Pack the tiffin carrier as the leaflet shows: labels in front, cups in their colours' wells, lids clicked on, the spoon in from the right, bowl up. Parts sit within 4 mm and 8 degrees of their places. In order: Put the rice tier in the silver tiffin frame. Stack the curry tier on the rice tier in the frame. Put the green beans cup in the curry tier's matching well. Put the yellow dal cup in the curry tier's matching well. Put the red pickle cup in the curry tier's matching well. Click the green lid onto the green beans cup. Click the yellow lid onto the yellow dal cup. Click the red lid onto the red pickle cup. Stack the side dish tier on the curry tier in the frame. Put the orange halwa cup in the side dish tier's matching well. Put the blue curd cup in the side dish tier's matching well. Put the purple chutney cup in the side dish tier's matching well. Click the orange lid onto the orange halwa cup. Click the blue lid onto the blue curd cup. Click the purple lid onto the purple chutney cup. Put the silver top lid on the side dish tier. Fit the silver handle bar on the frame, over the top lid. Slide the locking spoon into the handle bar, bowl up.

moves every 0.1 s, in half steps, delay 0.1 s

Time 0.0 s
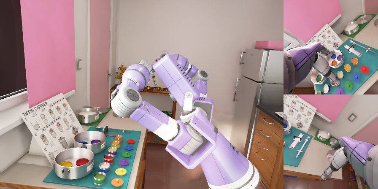C514 R517571621500600500406500534096t515488623i521606624m504606625r487607622e607556611 L484581526500600500594500466096t515512623i521394624m504394625r487393622e491557447

hold
R500496500 L500496500
R500484500e503486499 L502484501e490504509
R503470499e503472499 L503470499e486502516
R503458499e503460497 L501460498e488492517
R501450498e502454494 L500450500499500502500e494482517
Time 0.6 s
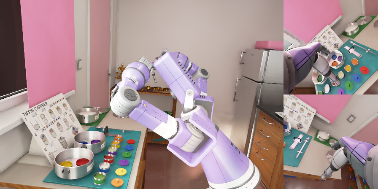C514 R517566621500600500406500534096t515488623i521606624m504606625r487607622e607552610 L484576526500600500594500466096t515512623i521394624m504394625r487393622e489557449

R500446500e501450492 L500446500e497474516
R502456501502500501500e502456494 L500456500e499474510
R500458500e503458497 L500458500e499472508
R500456500499500502500e501456496 L502458501500500500500e499472508
R500454500e502454494 L502456501e501470509
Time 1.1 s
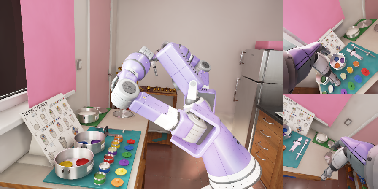C514 R518552621499600501406499534096t515488623i521606624m504606625r487607622e607540609 L484563526499600500594501465096t515512623i521394624m504394625r487393622e488551453

R500462500e503460497 L500462500e500472506
R500462500e501458498 L498462499e500474506
R500456500e501452496 L500456500e502470507
R500458500e501454496 L500458500e504470508
R500462500e501456496 L500462500e504470506
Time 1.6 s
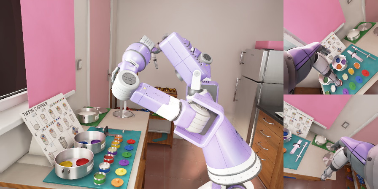C514 R518540621499600500406499534096t515488623i521606624m504606625r487607622e608527608 L484551526499600500594501466096t515512623i521394624m504394625r487393622e489543455

R497470501e503458499 L499470502e504472501
R497480501501500498500e504462501 L497480501e503474497
R496498501 L496498501499500497500
hold
R499502502
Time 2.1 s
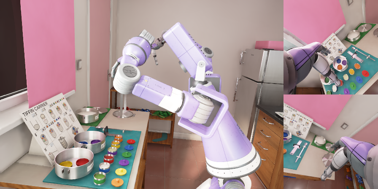C514 R517536621500600500406500534096t515488623i521606624m504606625r487607622e608517607 L484546526501600500594499466096t515512623i521394624m504394625r487393622e490536455

hold
hold
hold
Lt500503499i500496498m500499499
Lt499510495i500488494m500492496r500496498
Lt499517490i500481487m500484490r500492495
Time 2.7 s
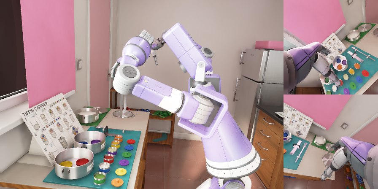C514 R517536621500600500406500534096t515488623i521606624m504606625r487607622e608518607 L484546526500600500594500466096t515514623i521394624m504393625r487393622e489536455

Lt502519486i500479485m500483488r500483489
Lt500514489m500485488r500481486
Lt500508493i500493493m500490492
Lt498503497i500497497r500493494
Lt499501498r500497497
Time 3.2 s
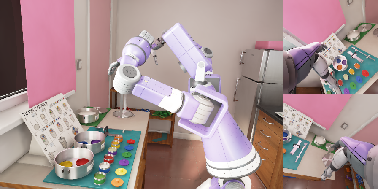C514 R517535621500600500406500534096t515488623i521606624m504606625r487607622e608518607 L484546526500600500594500466096t515536608i521371608m504371609r487371606e490536455

L498500499t500498501i500503502m500503502r500503502
L486508491500498500500t501493506i500509507m500509507r500509507e500500483
L468520482500496500500t501490509i500507506m500506506r500506505e501500462
L449540471500494500500t501494504i500503501m500501500r500504504e503500442
L437560463500494500500t500503498i500500501m500501501r500500501e505506432
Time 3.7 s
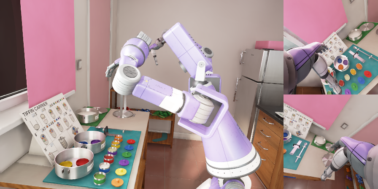C514 R517536621500600500406500534096t515488623i521606624m504606625r487607622e608517607 L479549523500600500595500467096t515528614i521378613m504376614r487377611e490536451

L432568459500492500500t500501500i500503503m500505504r500504503e502520433
L432572459502492501500t500499501i500503503m500504504
L431574461502494501500t500496502i500504503m500504503
L430578458500494500500t500496502
L432576459500492500500
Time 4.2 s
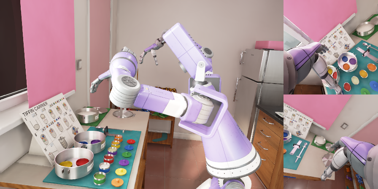C514 R517535621500600500406500534096t515488623i521606624m504606625r487607622e608518607 L460569512500600500596500473096t515527614i521381616m504381617r487381614e490544435

L431574461500490500500t500499501
L428572462500488500500t500499501i500502501m500501500
L427572462500486500500t500501500i500501500m500500499
L429570460500484500500t499500500m500499500
L431570461500484500500t500500499m500499500
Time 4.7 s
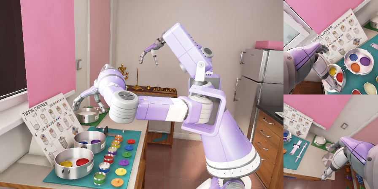C514 R517535621500600500406500534096t515488623i521606624m504606625r487607622e608518607 L441589502502600500599498484096t515525616i521383617m504382617r487381614e490556428

L433576462499484502500i500499500
L438574466499486502500
L455562476502488501500
L473548486502492501500t500500501
L487526493
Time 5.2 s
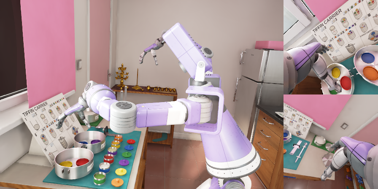C514 R517535621500600500406500534096t515488623i521606624m504606625r487607622e608518607 L425608493502600500600498497096t515525615i521382617m504381618r487381614e490565428

L496508499
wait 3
L500500500
B501498499
B504495496
B507490493
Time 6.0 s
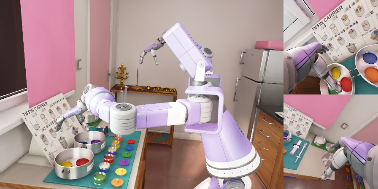C514 R517535621500600500406500535096t515488623i521606624m504606625r487607622e608518608 L424610493502600501600498497096t515525616i521382617m504381618r487381614e490567428

B510485490
B513481487
B516478484
B518475482
B520472480
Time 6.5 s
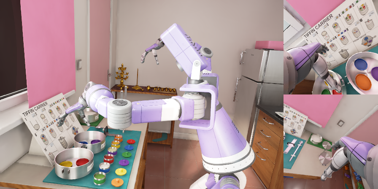C514 R520535634500600500408499538096t515488623i521606624m504606625r487607622e610518617 L422610510502600500600498493096t515525616i521382617m504381618r487381614e484567442

B522469478
B523467477
B524465476
B526463474
B526462473
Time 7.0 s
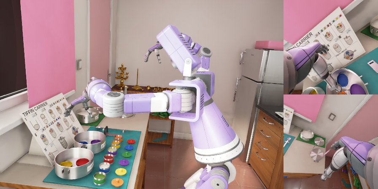C514 R527535661500600500411499546096t515488623i521606624m504606625r487607622e616518636 L419610545502600500599498485096t515525616i521382617m504381618r487381614e475567473

B526462473
B526462474
B526462474
B526463474
B525465475
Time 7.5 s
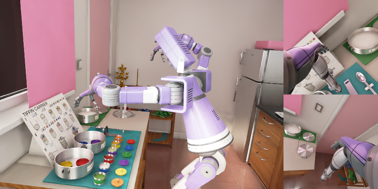C514 R539535691500600500416499555096t515488623i521606624m504606625r487607622e624518658 L419610587502600500597498475096t515525616i521382617m504381618r487381614e468567510

B523467477
B521469478
B519473480
B517476482
B516478485
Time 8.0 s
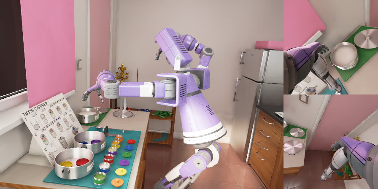C514 R551536717500600500422500562096t515488623i521606624m504606625r487607622e633518675 L423610624502600500594498466096t515525616i521382617m504381618r487381614e465567542

B513482488
B510487491
B506491493
R500498494500500500500 B503495496
hold
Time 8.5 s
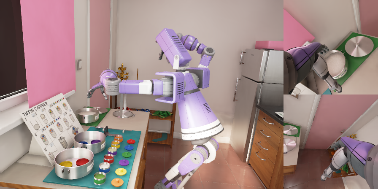C514 R558535729500600500424500565096t515488623i521606624m504606625r487607622e638518684 L426610642502600500593498462096t515525616i521382617m504381618r487381614e464567558

hold
hold
hold
R499500502
hold
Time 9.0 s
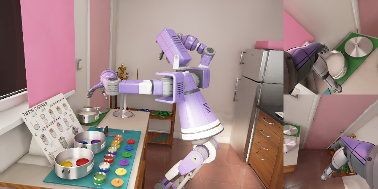C514 R559535729500600500425500566096t515488623i521606624m504606625r487607622e639518684 L426610642502600500593498462096t515525616i521382617m504381618r487381614e464567558

hold
hold
L487486500
L470476500
L445486500
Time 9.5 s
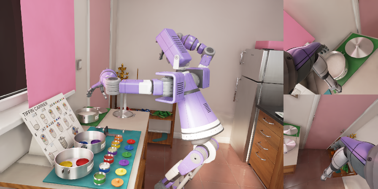C514 R559535729500600500425500566096t515488623i521606624m504606625r487607622e639518684 L424608642502600500593499462096t515525616i521382617m504381618r487381614e464566559

L424506499500496500500
L427540498500488500500
L443570495499484502500
L464588494499488502500
L480588495499494502500e504534512
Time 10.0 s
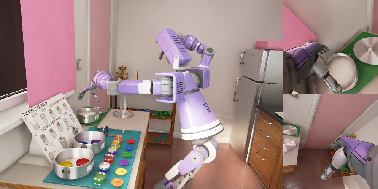C514 R558535730500600500425500566096t515488623i521606624m504606625r487607622e639518684 L408617641502600499595498470096t515525616i521382617m504381618r487381614e465569566

L491574497e504526506
L496552499
L500528500
hold
hold
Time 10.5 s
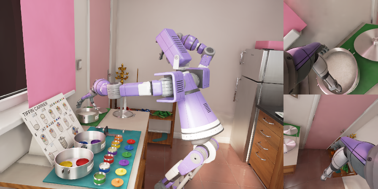C514 R558535729500600500425500566096t515488623i521606624m504606625r487607622e639518684 L406631641502600499596498471096t515525616i521382617m504381618r487381614e466575568

hold
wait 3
L499514502
L497530503501498498500
L497538503
L497538501
